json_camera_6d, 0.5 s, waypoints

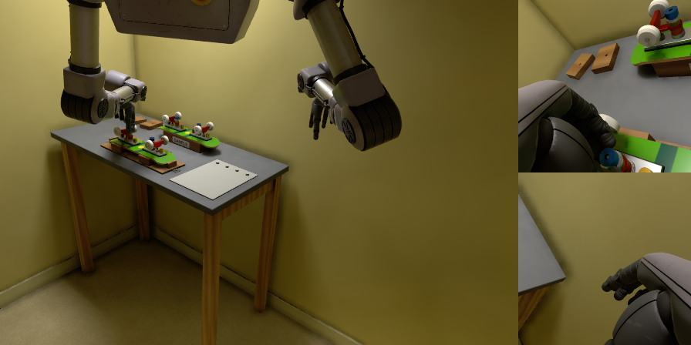R 179 -136 1126, -8 90 43, 10 -42 90, 96, tips 15 -12 123, 26 105 124, 5 106 125, -16 106 122, -40 102 103. L -503 -171 1370, -8 90 42, 21 43 -88, 19, tips 14 -30 124, 22 -65 125, 5 -65 126, -12 -41 57, -28 -40 52. Base. Camera 1348, 8 -90 -43
{"right": {"position": [0.179, -0.136, 1.126], "rotation": [-0.992, -0.116, 0.053, 0.097, -0.418, 0.903], "gripper": 0.096, "thumb": [0.015, -0.012, 0.123], "index": [0.026, 0.105, 0.124], "middle": [0.005, 0.106, 0.125], "ring": [-0.016, 0.106, 0.122], "little": [-0.040, 0.102, 0.103]}, "left": {"position": [-0.503, -0.171, 1.370], "rotation": [0.976, -0.019, 0.218, 0.205, 0.427, -0.880], "gripper": 0.019, "thumb": [0.014, -0.030, 0.124], "index": [0.022, -0.065, 0.125], "middle": [0.005, -0.065, 0.126], "ring": [-0.012, -0.041, 0.057], "little": [-0.028, -0.040, 0.052]}, "base": [0.000, 0.000, 0.000]}

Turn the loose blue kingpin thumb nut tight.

{"right": {"position": [0.179, -0.136, 1.127], "rotation": [-0.992, -0.117, 0.052, 0.097, -0.418, 0.903], "gripper": 0.096, "thumb": [0.015, -0.012, 0.123], "index": [0.026, 0.105, 0.124], "middle": [0.005, 0.106, 0.125], "ring": [-0.016, 0.106, 0.122], "little": [-0.040, 0.102, 0.103]}, "left": {"position": [-0.503, -0.174, 1.371], "rotation": [0.405, -0.356, 0.842, 0.911, 0.243, -0.335], "gripper": 0.020, "thumb": [0.015, -0.029, 0.124], "index": [0.022, -0.065, 0.125], "middle": [0.005, -0.065, 0.126], "ring": [-0.011, -0.040, 0.065], "little": [-0.027, -0.037, 0.059]}, "base": [0.000, 0.000, 0.000]}
